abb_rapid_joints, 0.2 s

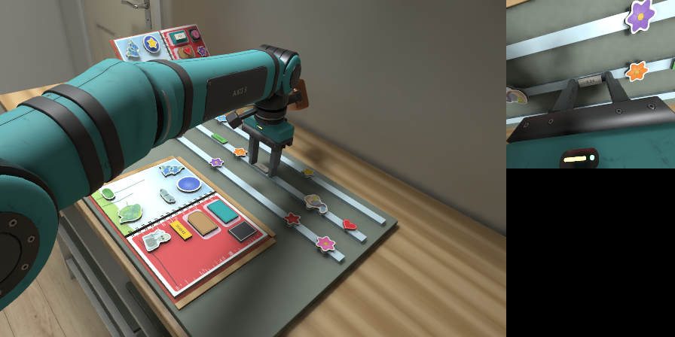R joints -13 23 76 0 81 18, 868 186 36, 0 0 -100, 8 100 0, 52. Camera 345 -199 492, 64 50 -59, 66 -74 9
MoveAbsJ [-13.0,23.2,76.0,0.1,80.6,17.6], vmax, fine, tool0;
g_MoveTo 52.2;

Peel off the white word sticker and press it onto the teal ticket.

! wait
